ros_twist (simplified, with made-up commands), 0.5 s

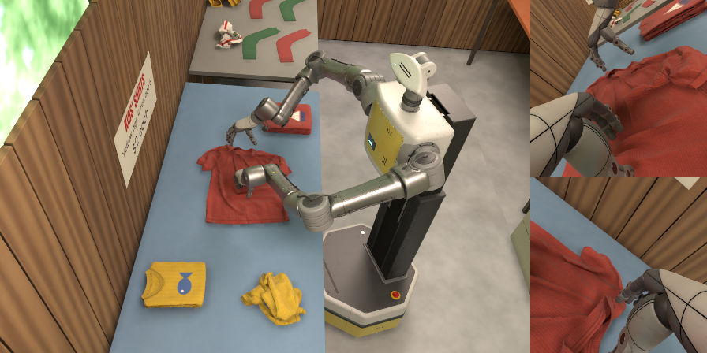R 531 -453 55, 0 0 -100, 94 -34 0, 98, tips 9 -8 133, 24 101 137, 6 111 135, -12 112 132. L 585 -183 46, 0 0 -100, -11 99 0, 47, tips 14 -20 134, 24 -85 135, 6 -82 135, -11 -78 131. Base. Camera 946 1076 1590, -22 -63 -74, -96 29 4

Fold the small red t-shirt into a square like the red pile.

right_twist: {linear: {x: 0.115, y: 0.124, z: 0.058}, angular: {x: 0.00, y: 0.00, z: 0.18}}
right_gripper: {position: 0.088}
right_thumb: {thumb_x: 0.001, thumb_y: 0.009, thumb_z: 0.000}
right_index: {index_x: 0.000, index_y: -0.008, index_z: -0.002}
right_middle: {middle_x: 0.000, middle_y: -0.016, middle_z: 0.000}
right_ring: {ring_x: 0.001, ring_y: -0.015, ring_z: 0.000}
left_twist: {linear: {x: -0.056, y: 0.072, z: 0.045}, angular: {x: 0.01, y: -0.01, z: 0.38}}
left_gripper: {position: 0.050}
left_thumb: {thumb_x: 0.001, thumb_y: 0.002, thumb_z: 0.000}
left_index: {index_x: 0.000, index_y: 0.002, index_z: 0.000}
left_middle: {middle_x: 0.000, middle_y: -0.003, middle_z: 0.000}
left_ring: {ring_x: 0.000, ring_y: -0.010, ring_z: 0.000}
cmd_vel: {linear: {x: 0.000, y: 0.000}, angular: {z: 0.000}}
